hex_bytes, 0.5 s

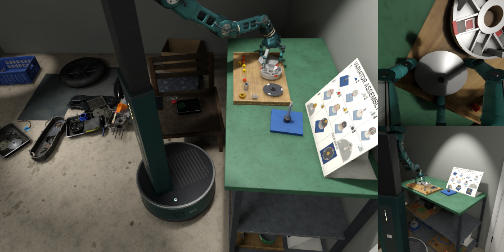R 398 937 1402, 0 100 0, -100 0 3, 109, tips 0 -64 153, 55 31 152, -54 31 152. Base. Camera 964, -4 72 69, 100 6 0

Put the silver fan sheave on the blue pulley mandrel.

7FF8007EF8008008006508008DF7FD6F075D7EA91775F7ED800800800
